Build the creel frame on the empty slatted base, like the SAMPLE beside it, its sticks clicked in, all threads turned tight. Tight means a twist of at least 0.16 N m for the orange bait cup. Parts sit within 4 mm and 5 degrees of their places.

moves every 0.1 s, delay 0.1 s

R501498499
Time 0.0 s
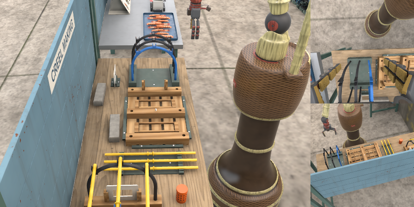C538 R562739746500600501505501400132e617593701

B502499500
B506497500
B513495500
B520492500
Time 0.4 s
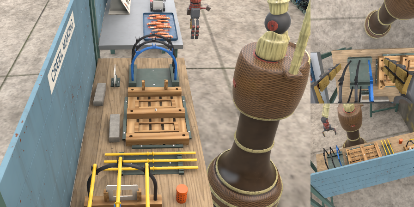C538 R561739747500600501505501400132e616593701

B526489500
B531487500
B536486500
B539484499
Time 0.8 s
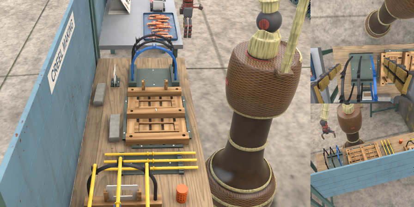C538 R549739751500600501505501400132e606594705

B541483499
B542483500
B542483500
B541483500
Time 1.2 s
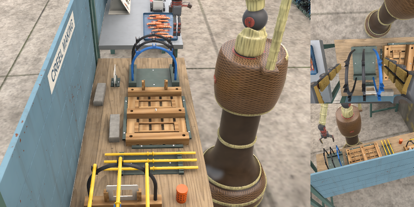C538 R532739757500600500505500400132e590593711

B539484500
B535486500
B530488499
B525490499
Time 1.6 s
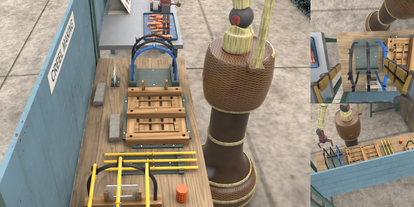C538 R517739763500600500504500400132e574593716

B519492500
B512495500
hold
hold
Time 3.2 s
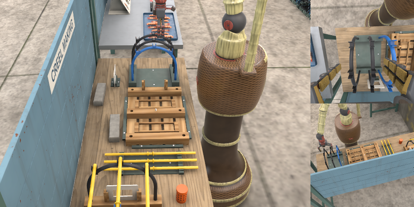C538 R511748765500600500504501400132e566602719

R496480489500496500460
R489477474500491500460
R483486458500486500500
R478495450500483500460
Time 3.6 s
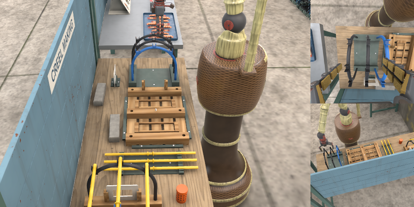C538 R507741759500600501513501401124e568599715

R476503448500481500461
R476509449499481500500
R477513449499482500500
R478514449499482500500
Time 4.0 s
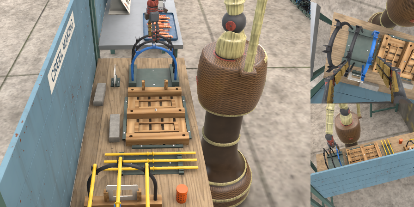C538 R497743738500600501537501407089e564599707

R478515449499481500500
R478516450499481501500
R478520452499481501500
R480524455499480500500
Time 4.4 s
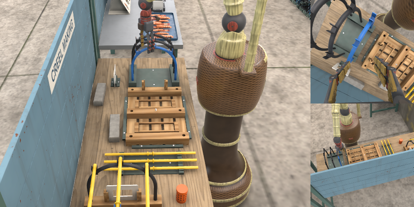C538 R488750718500600501560501420082e556602699

R482528459499480500500
R484533464499480501500
R487538470499480501500
R490542478499480501500
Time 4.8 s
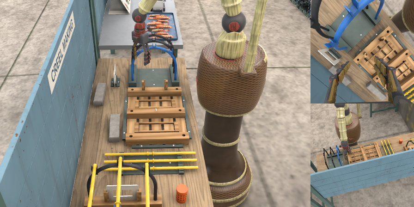C538 R480762701501600501580500440082e545609693

R494544485499482501500
R497537492499486501500
R499527497499490501500
R501514500499494501500
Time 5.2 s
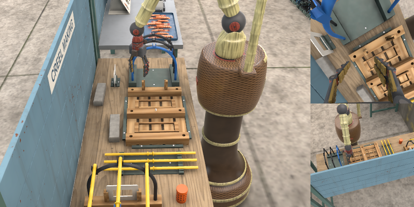C538 R477778695500600501591500459082e534620690

hold
hold
hold
hold
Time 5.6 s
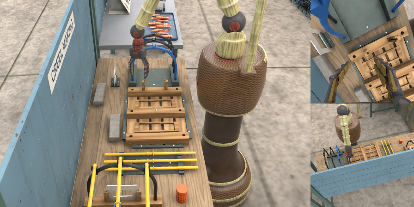C538 R478781695500600500593500463082e532622691

hold
hold
R501497501
hold
hold
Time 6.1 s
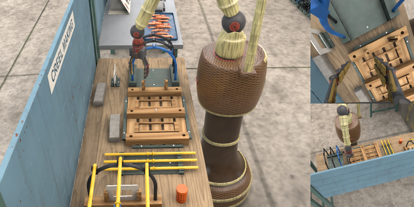C538 R477781696500600500593500463082e532622691

hold
hold
R490502501500499500500
R478505501500497500500
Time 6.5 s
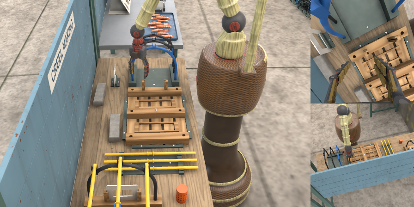C538 R477781696500600500593500463082e532622691

R463509501500494500500
R453512501500492500500
R447514501500491500500
R446514501500491501500
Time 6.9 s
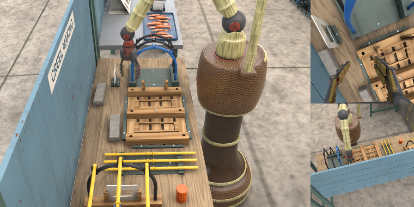C538 R461785696501600500596499471082e525630691

R447514501500491501500
R447513501500491501500
R447514501500491501500
R446515502500491502500
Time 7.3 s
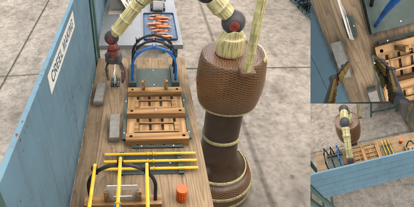C538 R439792696502600500599498483082e513645691

R448517502500491502500
R453517502500491502500
R465516501500493501500
R478513501500495502500
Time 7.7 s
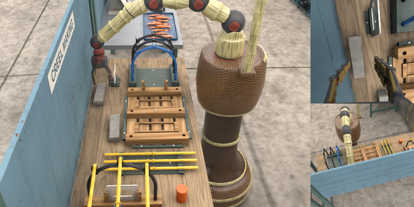C538 R418799697501600500600499496082e504665691

R490507500
hold
hold
hold
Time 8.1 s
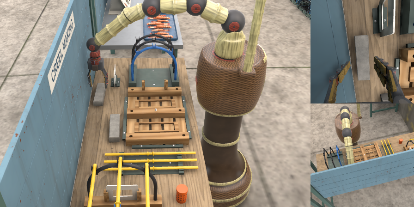C538 R414802697500600501600500499082e502673691

hold
R501509501499499500500
R502520501
R503533501
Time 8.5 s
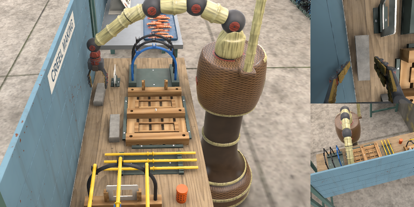C538 R414804697500600500600500500082e501674691

R502536500500500501486
R502531500
R502521500
R502509500
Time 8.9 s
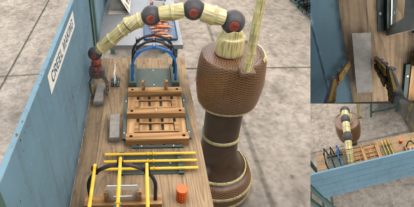C538 R414818697500600500600500500080e500685691

hold
hold
R501498500500499500460
R501498500500499500460
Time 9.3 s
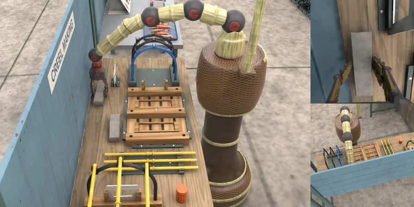C538 R414820697499600500600501500067e500687691

R501498500500500500460
R502498501500500500460
R501498501500500500490
R501498501500500500490
